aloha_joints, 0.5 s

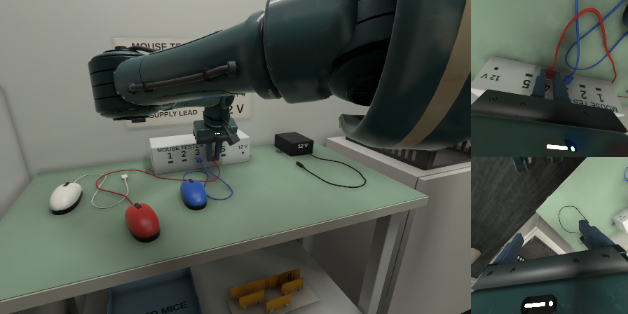R joints 126 6 -96 77 -55 97 -109, 414 31 363, 0 0 -100, 0 100 0, 110. L joints 56 72 -66 89 62 -65 51, 513 498 47, 36 20 -91, -50 87 -1, 14. Torso joints 366. Base. Camera -203 303 327, 92 16 -36, 17 -98 0
[0.976, 1.259, -1.151, 1.557, 1.075, -1.126, 0.895, 0.13, 2.201, 0.110, -1.668, 1.335, -0.955, 1.694, -1.908, 1.00, 0.366, 0.000, 0.000, 0.000]

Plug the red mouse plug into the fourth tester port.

[0.980, 1.241, -1.146, 1.520, 1.071, -1.120, 0.876, 0.00, 2.199, 0.106, -1.669, 1.330, -0.956, 1.695, -1.910, 1.00, 0.366, 0.000, 0.000, 0.000]
